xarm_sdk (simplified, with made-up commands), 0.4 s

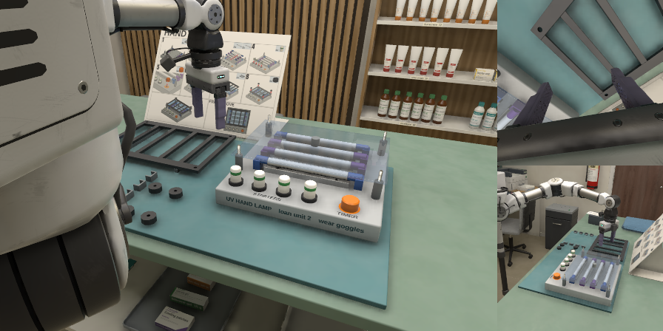R 808 172 113, 0 0 -100, 51 86 0, 85. Base. Camera 145 -184 394, 82 32 -48, 36 -93 1
arm.set_servo_cartesian([808.5, 172.1, 113.4, -179.9, 0.0, 149.2])
arm.set_gripper_position(653)
base.move(0.0, 0.0, 0.0)

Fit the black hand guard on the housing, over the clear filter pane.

arm.set_servo_cartesian([810.9, 263.2, 99.7, -180.0, 0.1, 171.1])
arm.set_gripper_position(734)
base.move(0.0, 0.1, 0.0)
